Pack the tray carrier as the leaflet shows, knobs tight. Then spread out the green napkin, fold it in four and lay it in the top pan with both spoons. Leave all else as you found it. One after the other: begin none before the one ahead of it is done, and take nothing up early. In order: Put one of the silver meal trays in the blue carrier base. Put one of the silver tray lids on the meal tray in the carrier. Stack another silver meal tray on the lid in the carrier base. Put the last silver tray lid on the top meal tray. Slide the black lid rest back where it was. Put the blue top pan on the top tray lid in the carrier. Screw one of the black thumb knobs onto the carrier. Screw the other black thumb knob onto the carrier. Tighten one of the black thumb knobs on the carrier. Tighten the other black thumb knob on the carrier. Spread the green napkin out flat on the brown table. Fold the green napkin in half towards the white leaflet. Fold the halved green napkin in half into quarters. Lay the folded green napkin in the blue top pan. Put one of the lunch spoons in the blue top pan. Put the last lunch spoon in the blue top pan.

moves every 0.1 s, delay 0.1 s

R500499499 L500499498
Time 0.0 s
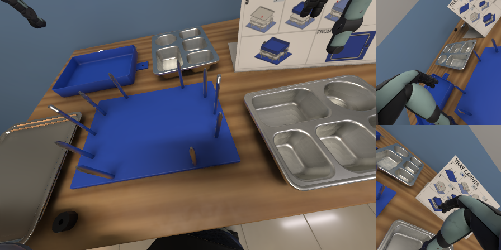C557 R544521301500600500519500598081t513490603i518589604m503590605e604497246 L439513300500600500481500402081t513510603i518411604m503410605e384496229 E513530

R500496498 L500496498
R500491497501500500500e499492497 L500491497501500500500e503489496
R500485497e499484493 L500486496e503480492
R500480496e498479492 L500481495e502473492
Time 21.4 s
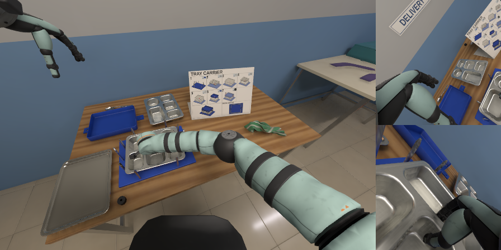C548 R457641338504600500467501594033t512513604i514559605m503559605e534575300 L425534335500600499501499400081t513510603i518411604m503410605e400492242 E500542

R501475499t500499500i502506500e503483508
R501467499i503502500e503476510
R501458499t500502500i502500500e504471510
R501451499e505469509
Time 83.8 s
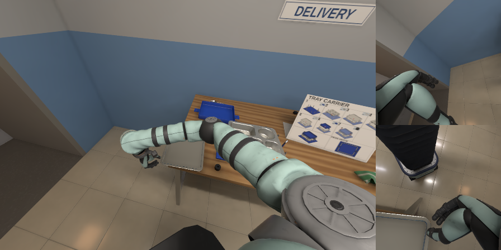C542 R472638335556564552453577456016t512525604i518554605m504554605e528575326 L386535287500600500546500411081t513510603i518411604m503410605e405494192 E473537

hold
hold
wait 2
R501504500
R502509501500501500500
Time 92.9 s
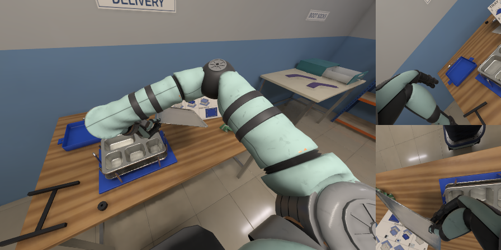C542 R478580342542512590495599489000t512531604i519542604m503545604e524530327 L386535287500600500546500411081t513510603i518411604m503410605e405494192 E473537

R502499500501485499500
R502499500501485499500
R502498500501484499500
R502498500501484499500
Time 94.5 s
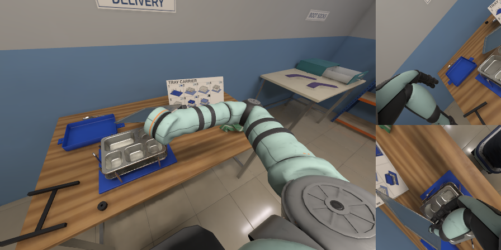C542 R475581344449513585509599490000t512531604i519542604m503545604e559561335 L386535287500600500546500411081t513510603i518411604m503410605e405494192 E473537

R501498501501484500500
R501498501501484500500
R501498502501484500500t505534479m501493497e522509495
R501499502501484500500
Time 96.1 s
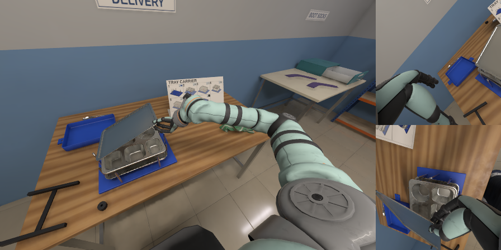C542 R474588346403510521511599502000t512532604i519542604m504545604e585568327 L386535287500600500546500411081t513510603i518411604m503410605e405494192 E473537

R504516498501500504500
R504514498501500503500
R503511498500500503500
R502506498t506534479i497487494
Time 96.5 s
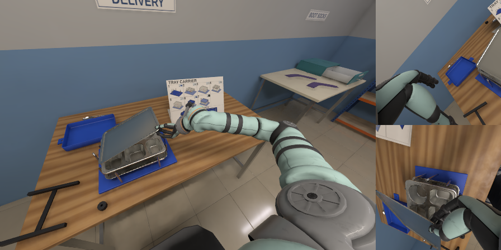C542 R476595346402505520506600502000t512532604i519542604m504545604e588574324 L386535287500600500546500411081t513510603i518411604m503410605e405494192 E473537

hold
hold
Ri496486493
R500498499
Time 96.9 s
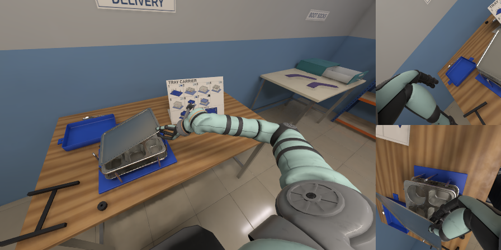C542 R476595346402505520506600502000t513532604i520542604m504545604e588574324 L386535287500600500546500411081t513510603i518411604m503410605e405494192 E473537

R500498499499500501500
R499499498498501502500
R499500497498501502500
R499500496497500501500
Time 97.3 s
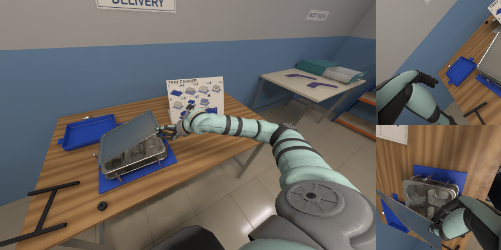C542 R475596345402505521505600500000t513532604i518543604m504545604e588574324 L386535287500600500546500411081t513510603i518411604m503410605e405494192 E473537

R499500496497500501500
R498500496497501501500
R498500497496501501500
R499500497497500502500
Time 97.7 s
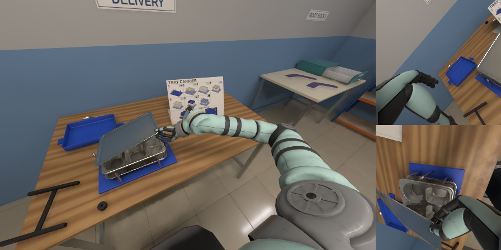C542 R475596344403506522505600495000t513532604i518543604m504545604e587575324 L386535287500600500546500411081t513510603i518411604m503410605e405494192 E473537

R500501497498500502500e499506498
R500503498e499506498
R501506498499500498500e497503500
R503508498498500495500e496499502
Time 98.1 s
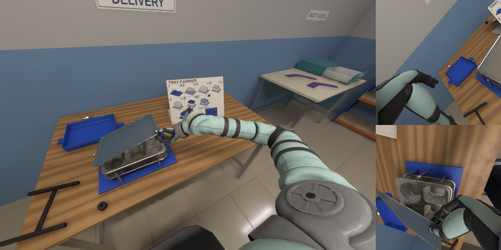C542 R474599343403507522505599491000t513532604i518543604m504545604e586577324 L386535287500600500546500411081t513510603i518411604m503410605e405494192 E473537

R504511498498499492500e495496504
R505515499497498488500e492494506
R506517499497498486500
R506518498497498486500
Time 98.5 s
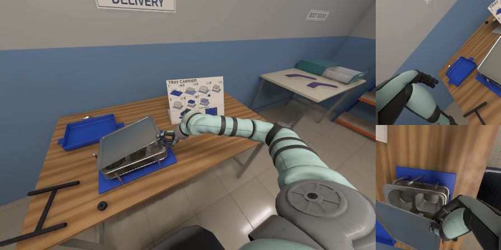C542 R476606343405524519522597487000t512534603i518544605m504546605e584574326 L386535287500600500546500411081t513510603i518411604m503410605e405494192 E473537

R505516498496498486500
R503514499496498485500i498483491m500490495
R502514499497498484500
R501514499497498484500t506529481i498481490m501488494
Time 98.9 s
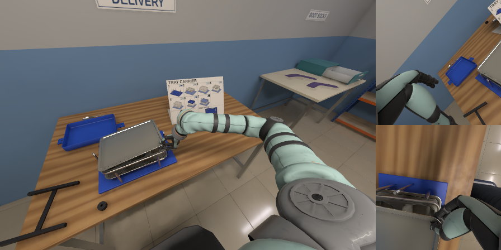C542 R478615343412546514544588483000t512536602i518546606m503547606e577571329 L386535287500600500546500411081t513510603i518411604m503410605e405494192 E473537

R501513499497499484500
R502512499497499485500
R502509499497499489500t505527483i499478489
R501505499498499493500
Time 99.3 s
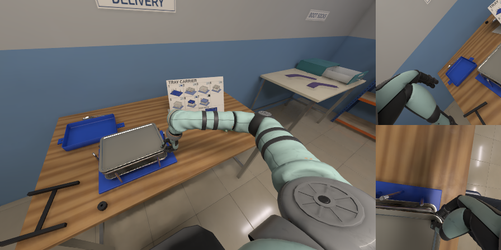C542 R479621343423564510561577481000t513538601i518548606m506548606e569569332 L386535287500600500546500411081t513510603i518411604m503410605e405494192 E473537

R501502499499499496500
R501500499500500498500
hold
R501498499500500498500t506525484m498486492
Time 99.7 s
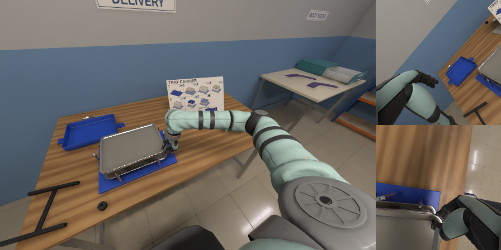C542 R479622343425566510563575481000t512538601i517548606m506548607e567568332 L386535287500600500546500411081t513510603i518411604m503410605e405494192 E473537

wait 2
Rm503485491
hold
R501499500
R500499501500499499500
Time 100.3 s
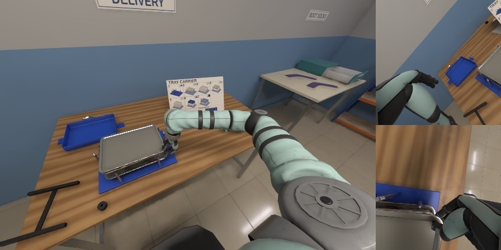C542 R479622343426567510564574481000t511537601i516548606m500548606e567568333 L386535287500600500546500411081t513510603i518411604m503410605e405494192 E473537

R500499502499498499500t508525485m504484490
R501499502499498499500
R501499501500499500500t504514494i500487495m502492495
R501498500t499500500i500499500m498499500
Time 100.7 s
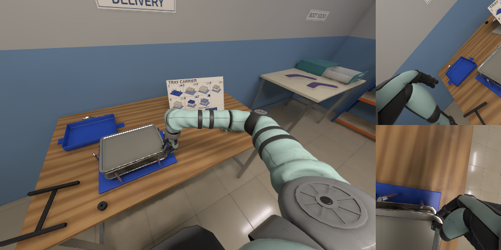C542 R479622344426567507565574482000t512537601i516548606m503548606e567568332 L386535287500600500546500411081t513510603i518411604m503410605e405494192 E473537

R502498500500500499500t499499500i500501500m498501500
R502497499500499498500t500499500i500501500m499501500
R502497499500499497500t500499499i500501499m499502499
R503498499499500497500t500498500i500501499m499502499
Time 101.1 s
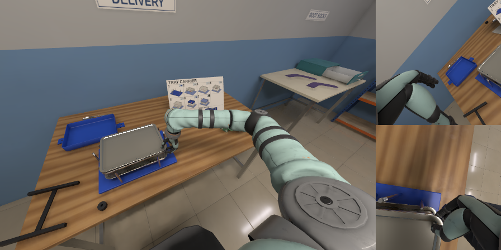C542 R479622344427568507566573482003t510535602i516551606m501550607e567567333 L386535287500600500546500411081t513510603i518411604m503410605e405494192 E473537

R504500499499500497500t500496500i499503499m498503499
R505500499499500495500
R505501498499499494500t500499500
R505501498499499494500i500503501
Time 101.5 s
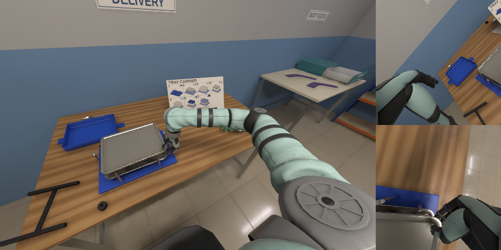C542 R481622344431572506570569481009t510531602i515553605m499553606e565566333 L386535287500600500546500411081t513510603i518411604m503410605e405494192 E473537

R507499498499500495500t500501500m501499500
R510497497499500495500i500499500
R510490497t501498502i501498500m502500500
R508479498500499498500t502496502m502500499
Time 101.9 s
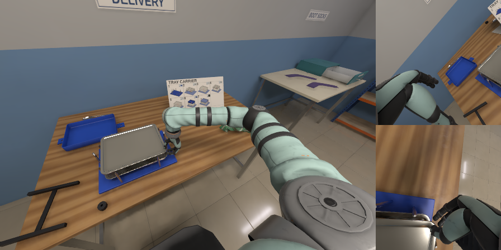C542 R485622343437577504575563481009t510532602i515555606m500553606e565563334 L386535287500600500546500411081t513510603i518411604m503410605e405494192 E473537

R504470499t502496502i502498499m502500499
R501464499i501499500m502499500
R500467499t501498501i501499500m502499500
R501477499
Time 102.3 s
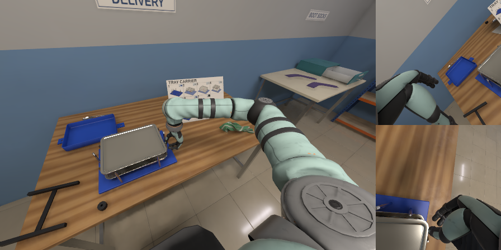C542 R486609342438578504576562481012t512528604i517553605m502553605e566554335 L386535287500600500546500411081t513510603i518411604m503410605e405494192 E473537

R501486499
Rt500499500
hold
hold
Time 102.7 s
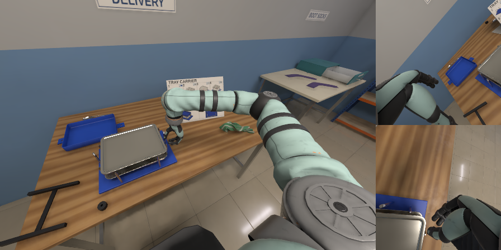C542 R486605342438578504576562481013t513527604i518552606m503552605e566552335 L386535287500600500546500411081t513510603i518411604m503410605e405494192 E473537

hold
R501499500500502500500
R501500500500506501500
R503500501500511502500e504508499
R505501503500516503500e507513498
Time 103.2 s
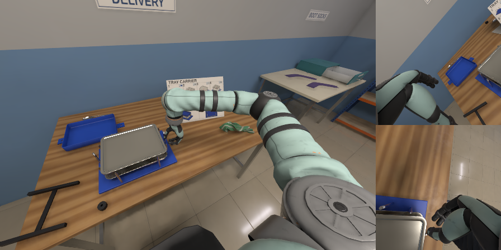C542 R486605343438578507575562478013t513526604i518552606m503552605e567552335 L386535287500600500546500411081t513510603i518411604m503410605e405494192 E473537

R506503504500522504500e509514497
R508503505499528505500e512516496
R511503506498534506500e515519494
R515504507498539507500e517521492
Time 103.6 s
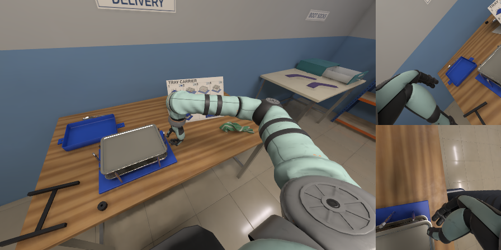C542 R489606346440574530556566451013t513526604i518552606m503552605e573560333 L386535287500600500546500411081t513510603i518411604m503410605e405494192 E473537

R518503508497543509500e520522490
R521503508496548510500e522523488
R524502508495551511500e523522486
R528501508493554513500e525521483
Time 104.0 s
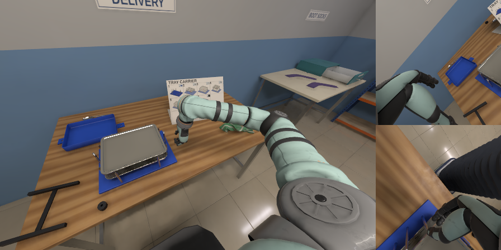C542 R497608350458570558511567427013t513526604i518552606m503552605e580568329 L386535287500600500546500411081t513510603i518411604m503410605e405494192 E473537

R531500507492556515500e527520481
R532499506492558517500e527517479
R533498506492558518500e526515478
R534495505492557520500e527512476
